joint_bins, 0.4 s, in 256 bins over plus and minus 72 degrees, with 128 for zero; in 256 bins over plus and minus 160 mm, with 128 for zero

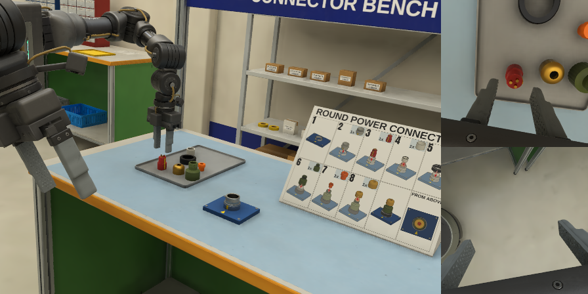R joints 1 117 15 143 -63 7 -73, 385 -425 304, 42 2 -91, 66 -69 30, 110. L joints 100 62 -115 121 -74 -4 17, 410 405 81, 0 0 -100, 76 -65 0, 43. Torso joints 848. Base. Camera 575 -962 551, 1 95 -32, 100 1 8

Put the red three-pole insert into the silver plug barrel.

127 128 128 128 128 128 128 255 126 128 128 126 130 126 138 99 128 128 128 128
